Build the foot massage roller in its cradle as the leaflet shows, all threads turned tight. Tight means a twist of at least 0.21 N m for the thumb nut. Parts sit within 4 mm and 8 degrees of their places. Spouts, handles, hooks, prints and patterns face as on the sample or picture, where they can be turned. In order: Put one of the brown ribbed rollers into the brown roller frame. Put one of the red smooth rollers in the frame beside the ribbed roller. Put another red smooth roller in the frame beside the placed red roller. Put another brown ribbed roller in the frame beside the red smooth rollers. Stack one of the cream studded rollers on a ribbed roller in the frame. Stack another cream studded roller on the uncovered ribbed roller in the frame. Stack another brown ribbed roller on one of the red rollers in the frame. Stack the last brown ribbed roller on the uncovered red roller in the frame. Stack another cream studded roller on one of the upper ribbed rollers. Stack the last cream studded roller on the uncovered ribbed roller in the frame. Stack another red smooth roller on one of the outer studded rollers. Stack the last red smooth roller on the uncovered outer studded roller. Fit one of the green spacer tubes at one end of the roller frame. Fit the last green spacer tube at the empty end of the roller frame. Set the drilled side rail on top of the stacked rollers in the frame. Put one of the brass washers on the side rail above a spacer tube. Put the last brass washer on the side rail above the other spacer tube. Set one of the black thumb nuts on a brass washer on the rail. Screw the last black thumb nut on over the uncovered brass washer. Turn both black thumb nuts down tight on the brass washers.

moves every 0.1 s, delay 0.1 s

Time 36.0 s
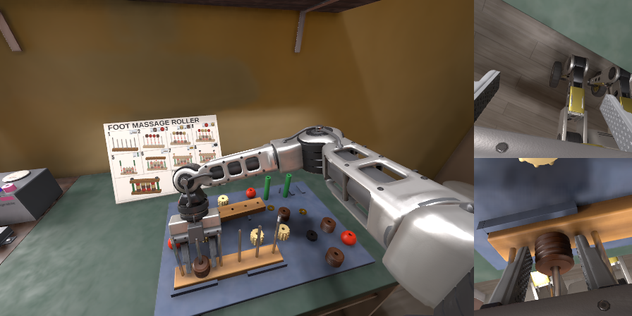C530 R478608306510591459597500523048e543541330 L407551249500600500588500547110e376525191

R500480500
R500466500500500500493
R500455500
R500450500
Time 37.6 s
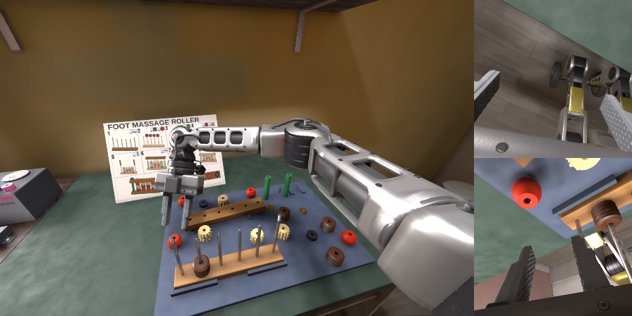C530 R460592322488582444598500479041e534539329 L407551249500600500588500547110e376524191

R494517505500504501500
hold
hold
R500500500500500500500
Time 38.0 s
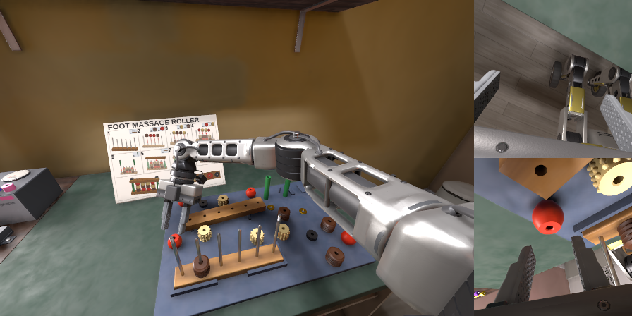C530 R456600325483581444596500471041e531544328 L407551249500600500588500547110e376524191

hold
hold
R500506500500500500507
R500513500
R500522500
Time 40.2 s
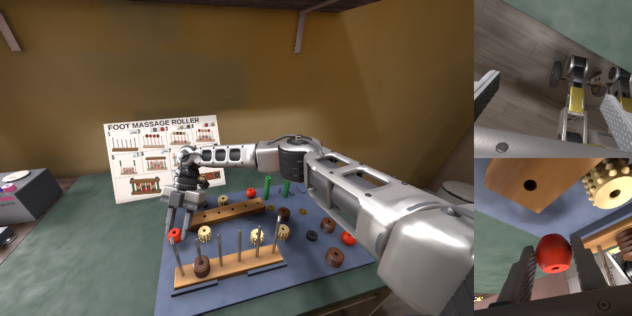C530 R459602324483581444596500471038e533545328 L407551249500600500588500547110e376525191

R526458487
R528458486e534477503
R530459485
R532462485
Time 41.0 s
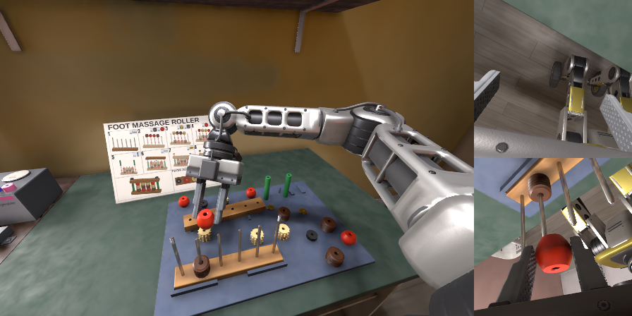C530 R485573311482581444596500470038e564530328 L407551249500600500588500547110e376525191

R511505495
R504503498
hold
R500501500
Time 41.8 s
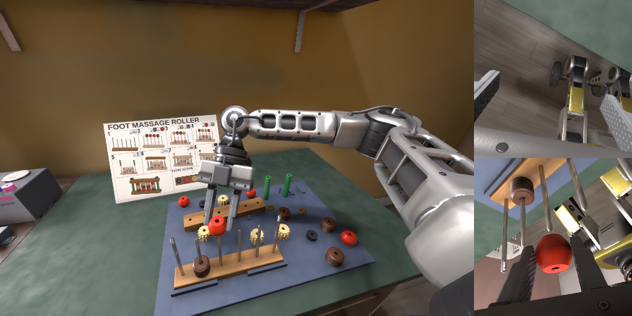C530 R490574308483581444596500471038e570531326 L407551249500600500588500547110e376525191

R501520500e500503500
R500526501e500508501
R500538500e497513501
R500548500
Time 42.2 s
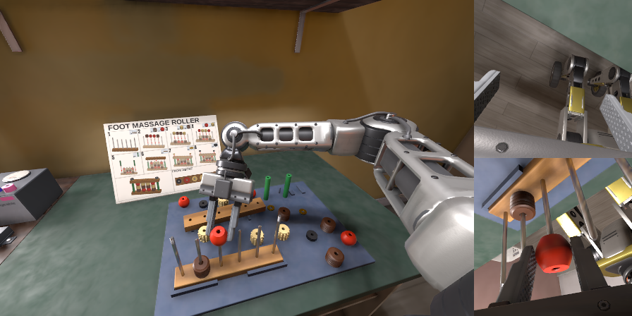C530 R490584309483581444596500471038e570534326 L407551249500600500588500547110e376525191

R500549500
R500544500
R500531500
R500518500
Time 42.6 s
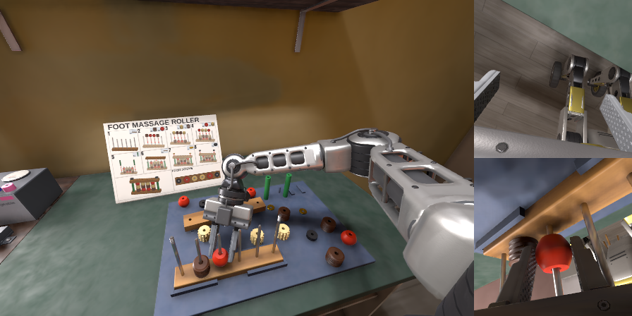C530 R490605308483581444596500471038e568543327 L407551249500600500588500547110e376525191

R500507500
R500502500
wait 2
R500501500500500500510
R500501500500500500503
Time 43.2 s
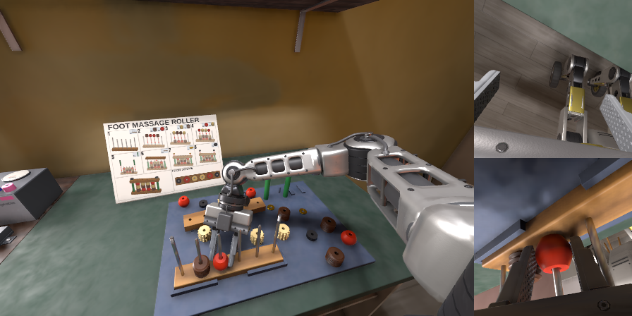C530 R490607309483581444596500471038e568544327 L407551249500600500588500547110e376525191

R501496500
R500489499
R500477500
R500463500
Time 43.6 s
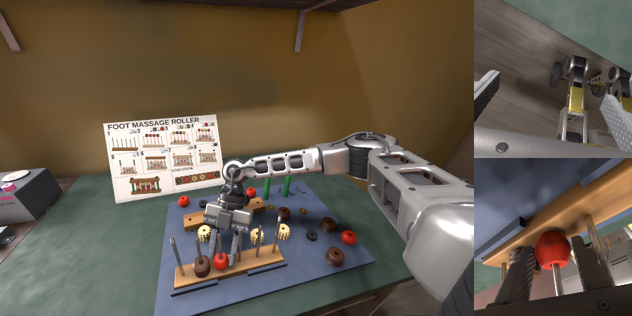C530 R490604308483581444596500471041e569542327 L407551249500600500588500547110e376525191

R500453500e505478500
R500449500
R497453504500502500500
R493462510500505500500
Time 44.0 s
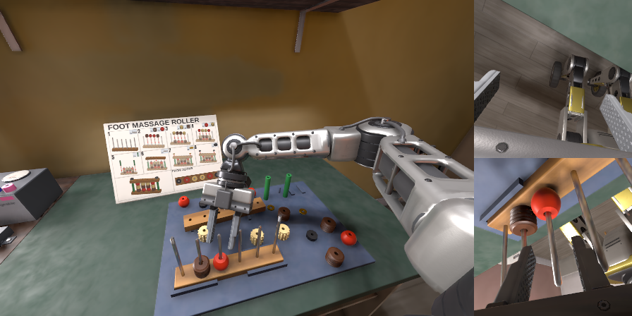C530 R490587309483581444596500471041e570535326 L407551249500600500588500547110e376525191

R487477518499510500500
R481495526499514500500
R477507532500517500500
R476513533500518500500e489502503
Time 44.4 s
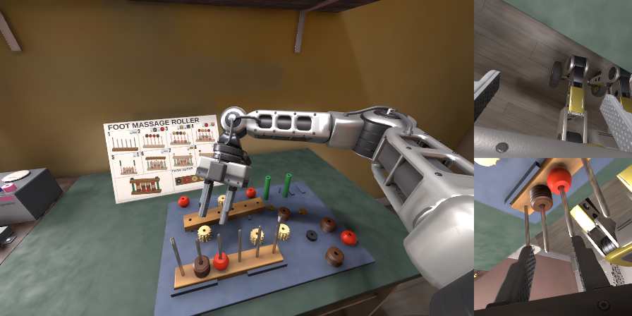C530 R485576316475581447591500458041e568532327 L407551249500600500588500547110e376525191

R476515534500519500500
R476515534501519500500
R477516534501518500500
R477515534500518500500
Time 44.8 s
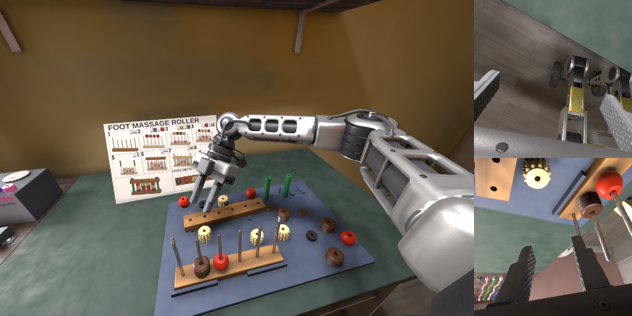C530 R474582331462581455575500434041e562534329 L407552249500600500588500547110e376525191

R477515534500518500500
R477515535501519501500
R477515535501519501500
R478515535500518500500e478504501
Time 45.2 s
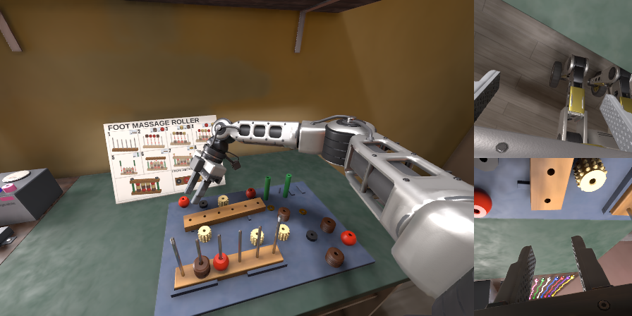C530 R465589346451581467555500416041e555537330 L407552249500600500588500547110e376525191

R478516534500518500500
R479518532501517500500
R484519526501514500500
R489516517501509500500
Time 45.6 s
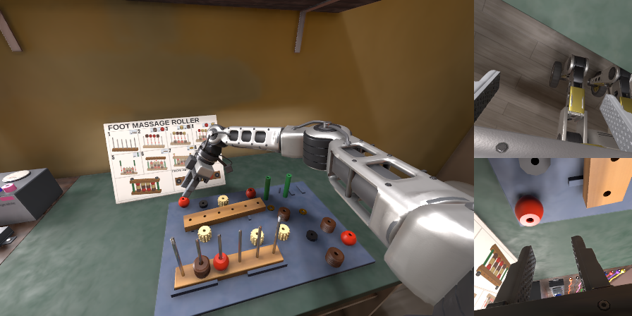C530 R455596361444581481531499405041e544540330 L407551249500600500588500547110e376525191

R494511508501505500500
hold
R500501501
hold
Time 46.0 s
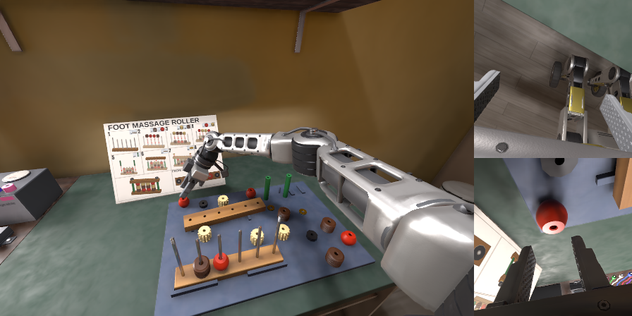C530 R452601365443581487522500403041e540542330 L407551249500600500588500547110e376525191

hold
R500505498500500500507
R500513497
R501522497
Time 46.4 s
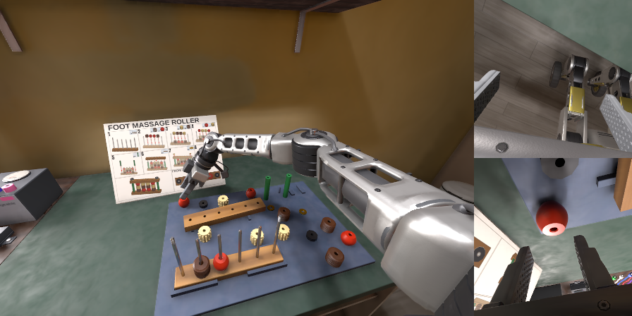C530 R452602365443581487522500403048e540543330 L407551249500600500588500547110e376525191

R501526498
R500521499
R500514499
R500506500
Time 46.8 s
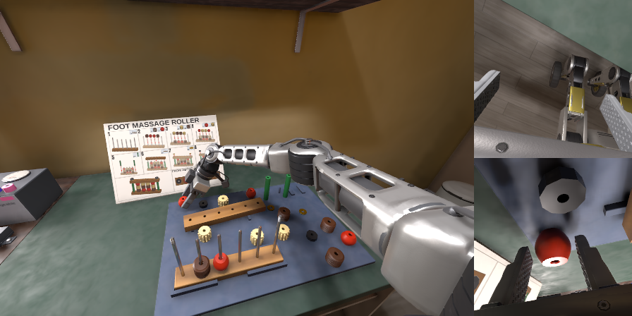C530 R452612364443581487522500403048e539548329 L407551249500600500588500547110e376525191

hold
hold
hold
R500500500500500500485
hold
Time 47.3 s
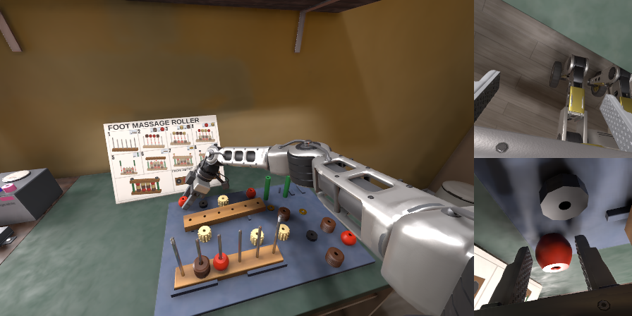C530 R453613364443581487522500403048e539549328 L407551249500600500588500547110e376525191

hold
hold
R500497499
R501491499500499500500
R506481494500496500500
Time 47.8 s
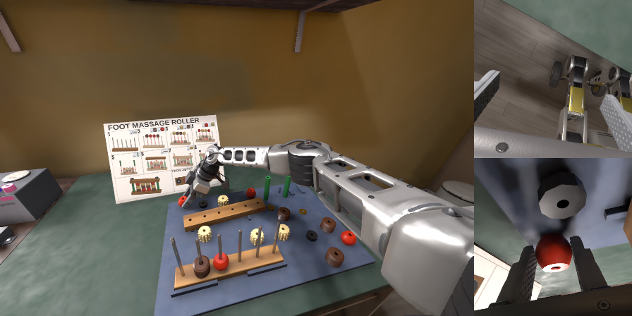C530 R453612364443581487522500403038e539548328 L407551249500600500588500547110e376525191

R513472486500492500500
R519470479500488500500
R524474473499485500500
R527477469499483500500e529487500
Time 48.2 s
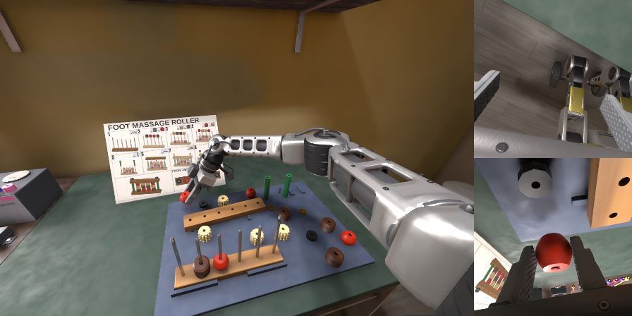C530 R459600357445581480535501406038e547543330 L407551249500600500588500547110e376525191

R528478469499482500500e528487498
R528479469500482500500e524489498
R528479469499482500500e525489496
R529479468499482500500
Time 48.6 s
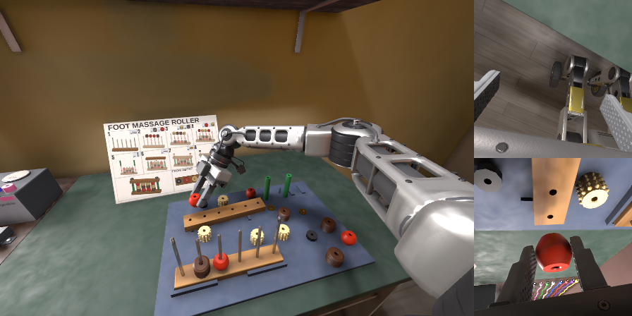C530 R471591343452581467558501419038e559537329 L407551249500600500588500547110e376525191

R529479469499481500500
R529479469500481500500
R529479469500482499500
R529479469499482499500
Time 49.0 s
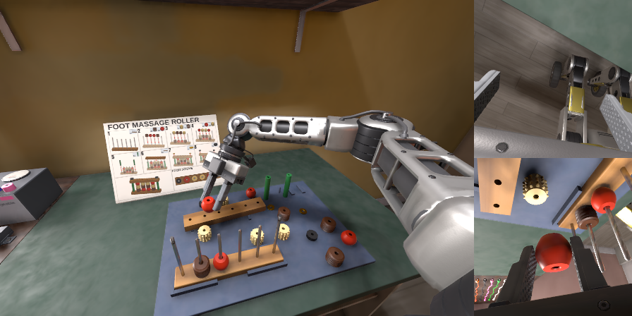C530 R483582330463581455578501437038e569533327 L407551249500600500588500547110e376525191

R529479470499482500500
R528483471499483500500
R527488473499484500500
R522495478499486500500e511497495
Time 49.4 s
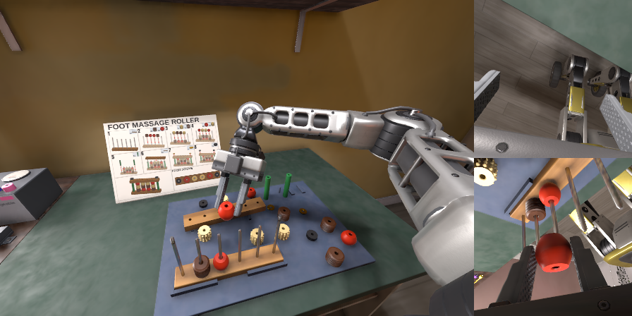C530 R495574317476581447591500459038e576531324 L407551249500600500588500547110e376525191

R515501485500490500500e506497497
R508503492500495499500
R503503497
hold
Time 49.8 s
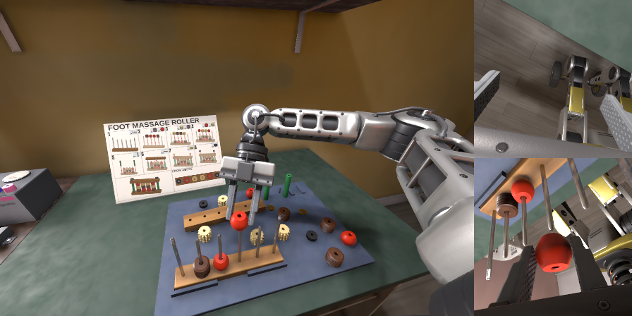C530 R501574311483581444596500471038e580531322 L407552249500600500588500547110e376525191

hold
hold
R500506500
R501513500
R501520500
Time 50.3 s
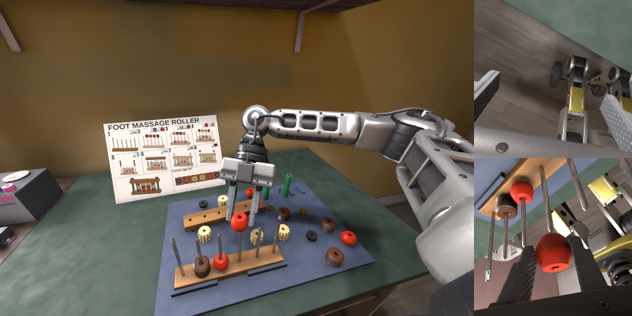C530 R501575311483581444596500470038e580531322 L407551249500600500588500547110e376525191

R501527500
R500539500
R500549500
R500549500
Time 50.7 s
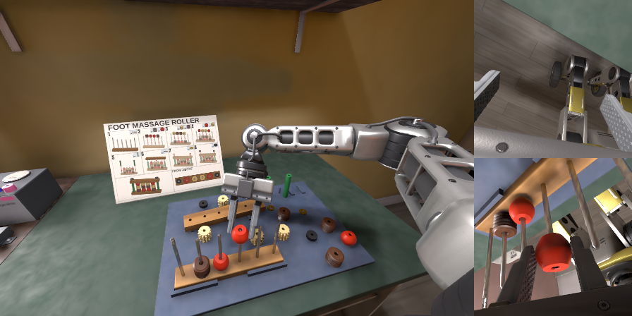C530 R501587311483581444596500470038e580536322 L407551249500600500588500547110e376525191

R500543500e494511502
R500529500e494507502
R500516500
R500507500
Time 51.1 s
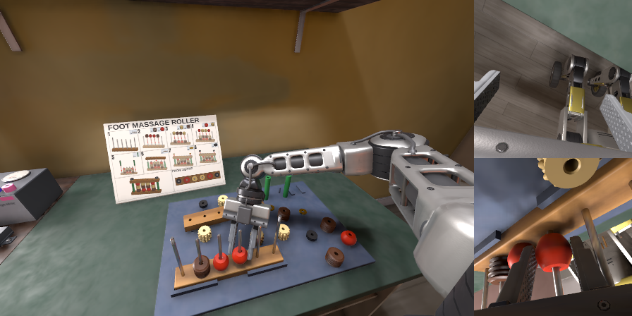C530 R501605311483581444596500471038e578542323 L407551249500600500588500547110e376525191

hold
hold
R500500500
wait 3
R500500500500500500510
R500500500500500500503
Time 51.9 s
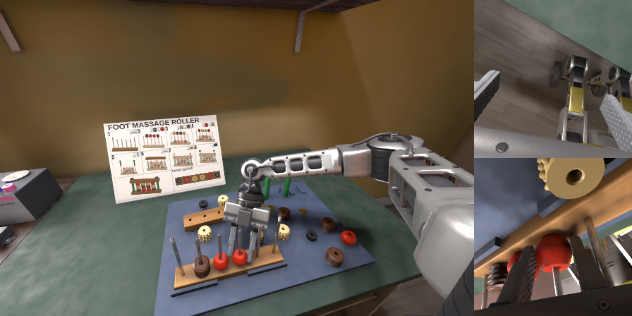C530 R501607311483581444596500470038e577542323 L407551249500600500588500547110e376525191

R500498500
R501491500
R500480500
R500466500
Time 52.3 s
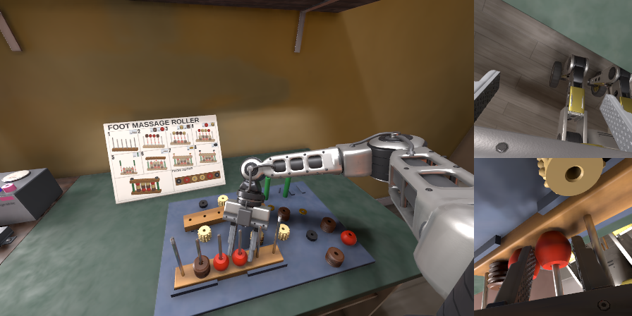C530 R501605311483581444596500470041e578542323 L407551249500600500588500547110e376525191

R500456500
R500450500
R504450500
R514453501e512482493
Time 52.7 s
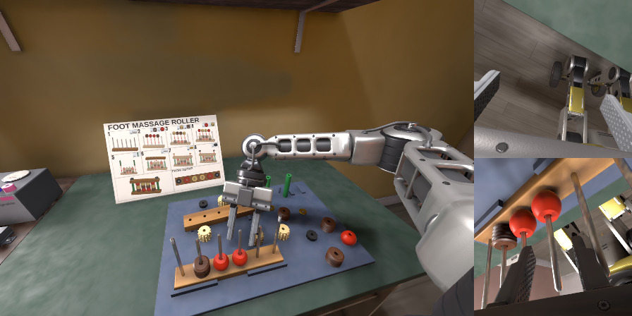C530 R501588311483581444595500470041e580536322 L407551249500600500588500547110e376525191

R525461502
R538473503
R548485503
R552494503
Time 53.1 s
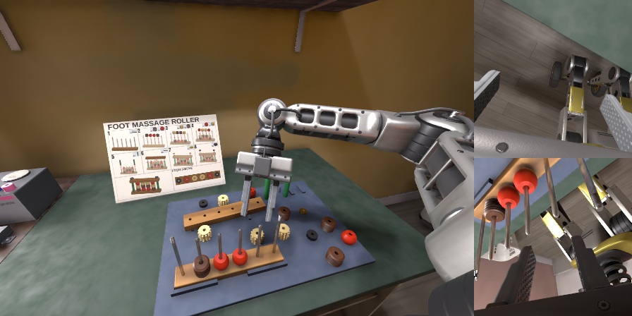C530 R512570312482581444595500470041e589530317 L407551249500600500588500547110e376524191

R551503503
R549513504
R547523504
R543530503
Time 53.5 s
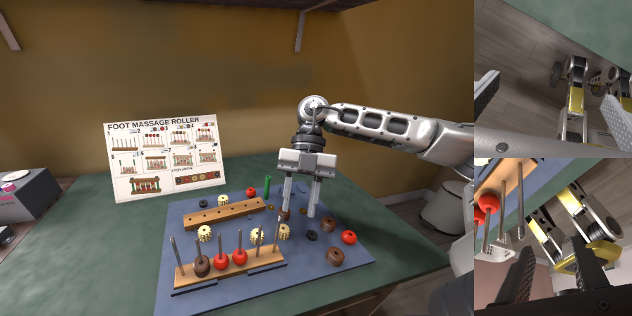C530 R536572313482581444595500470041e606534301 L407551249500600500588500547110e376525191

R540534503
R538536503
R537536503
R534535503
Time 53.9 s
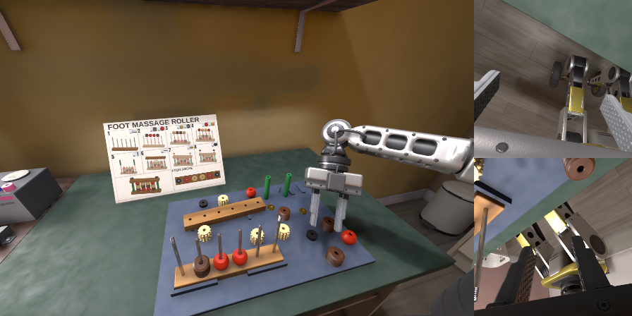C530 R552585314482581444595500470041e611535293 L407551249500600500588500547110e376525191

R527532502
R517525501
R508515501
R503507501
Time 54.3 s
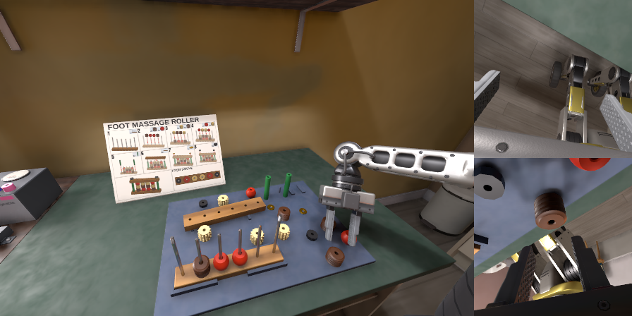C530 R564599315482581443595500470041e613535289 L407551249500600500588500547110e376524191

hold
hold
R498505499500500500508
R498512498
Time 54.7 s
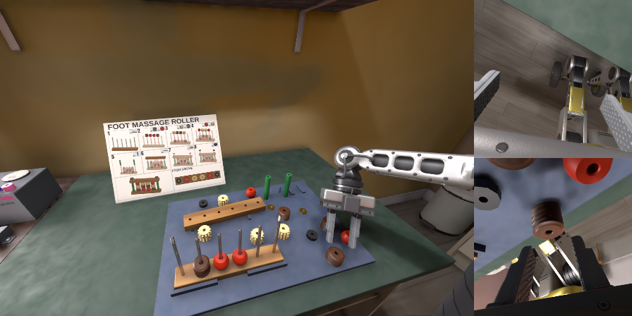C530 R564601315483581444596500470041e613535289 L407551249500600500588500547110e376524191

R498521497
R498526497
R499522499
R500513500
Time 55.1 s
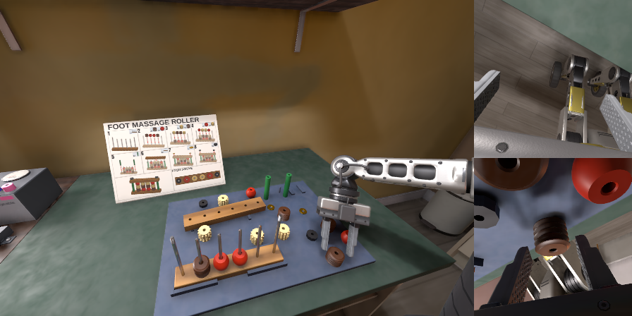C530 R564609314483581443596500470049e612536291 L407551249500600500588500547110e376524191

R500506500
hold
R500500500
hold
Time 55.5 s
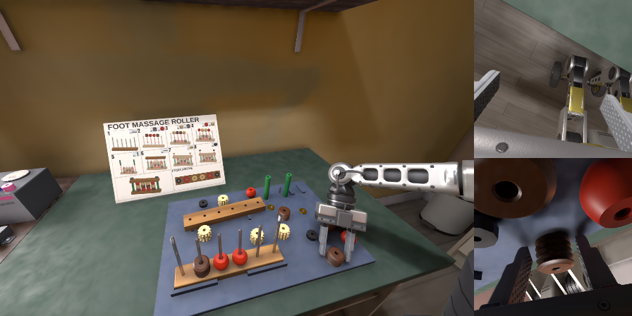C530 R563612314483581444596500470049e611536293 L407551249500600500588500547110e376524191

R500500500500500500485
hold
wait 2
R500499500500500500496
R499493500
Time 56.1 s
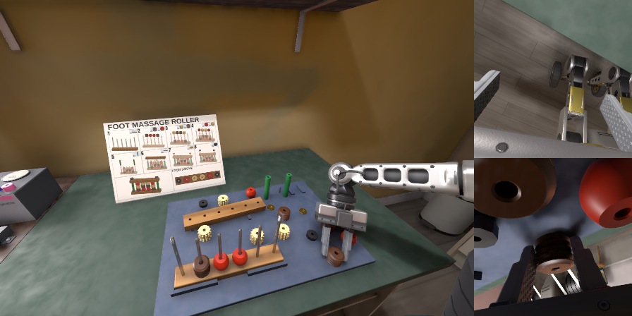C530 R563612314483581444596500470037e611536293 L407551249500600500588500547110e376524191

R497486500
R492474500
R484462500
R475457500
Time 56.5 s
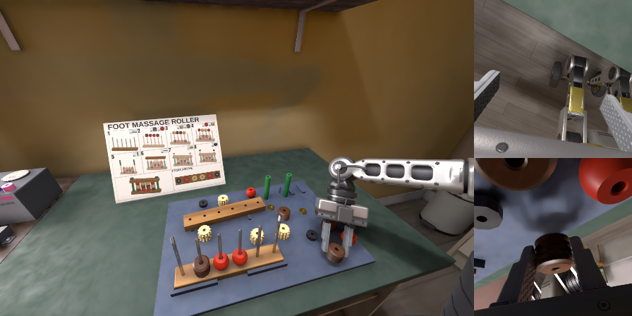C530 R562606314483581444596500470037e612535291 L407551249500600500588500547110e376524191

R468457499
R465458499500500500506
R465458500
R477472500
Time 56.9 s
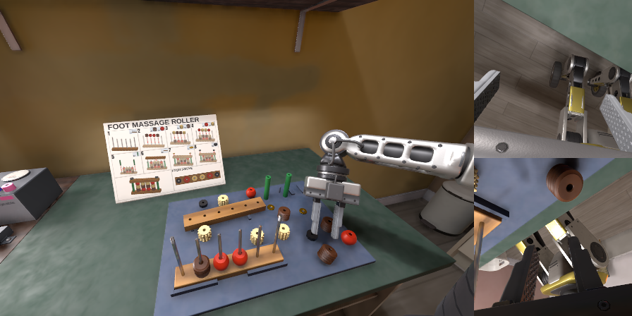C530 R549587314483581444596500470034e610535295 L407551249500600500588500547110e376524191

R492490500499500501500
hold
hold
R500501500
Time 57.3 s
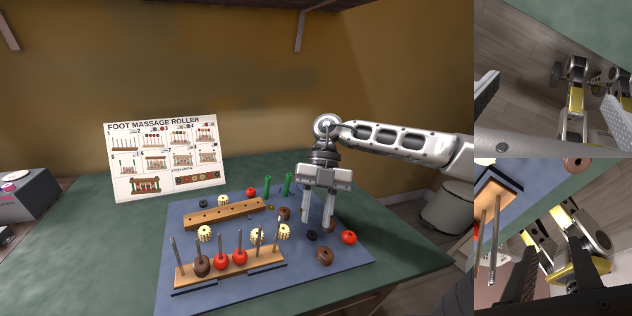C530 R543580314483581444596500471034e608535298 L407551249500600500588500547110e376524191

R501501500500500500515
R504505500
R510511501
R518521502
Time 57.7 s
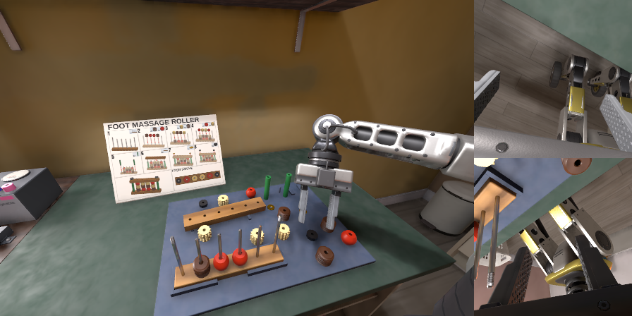C530 R544581314483581444596500471049e608535298 L407551249500600500588500547110e376524191

R523529502
R524534501
R521533502
R515525501
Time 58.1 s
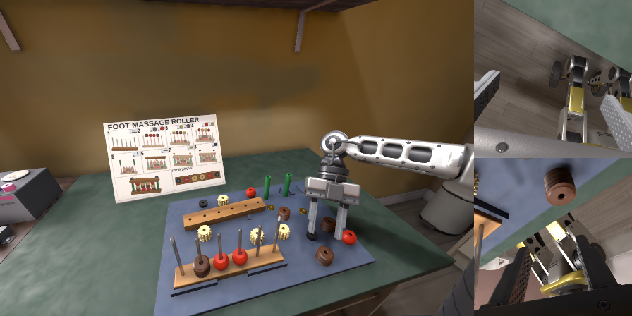C530 R553592314482581444596500470049e611535294 L407551249500600500588500547110e376525191

R508516501
R502507500
R500502500
hold
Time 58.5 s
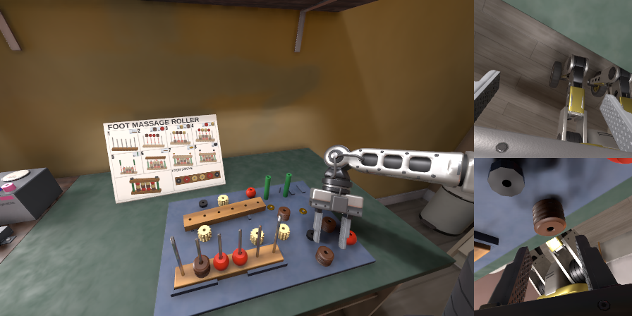C530 R557600315483581444596500471049e611535293 L407551249500600500588500547110e376525191

hold
R500506500
R500513499
R500521499
